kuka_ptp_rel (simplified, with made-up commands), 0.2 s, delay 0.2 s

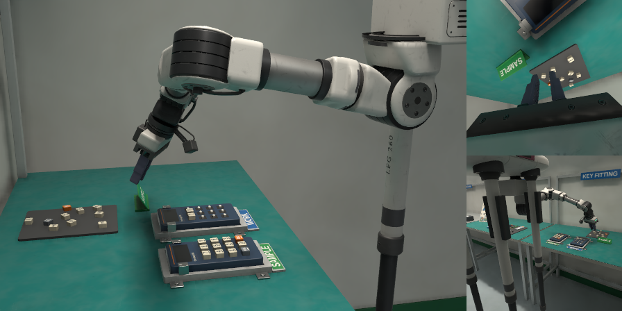R joints -4 104 104 110 -70 -66 -82, 635 -405 105, 39 -24 -89, 52 86 0, 21. Torso joints 653. Base. Camera 844 863 508, -32 -91 -27, -94 33 0

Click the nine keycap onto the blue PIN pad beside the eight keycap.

PTP_REL {A1 2.78, A2 -3.37, A3 0.51, A4 -9.25, A5 -3.53, A6 3.74, A7 14.28}
